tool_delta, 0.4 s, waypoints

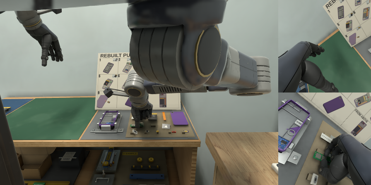R -14 358 661, 0 100 -1, 12 1 99, 1, tips 17 35 106, 18 58 107, 6 44 67, -10 40 59, -22 40 54. L -328 91 699, 0 100 0, -5 0 -100, 96, tips 15 12 123, 21 -106 124, 4 -106 125, -13 -107 122, -28 -104 102. Base. Camera 362, -1 31 95, 100 3 0

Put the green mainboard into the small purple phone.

R500499497499500499499t500504499i500497499m500501497r500501497l500501497 L500500500 B500500500
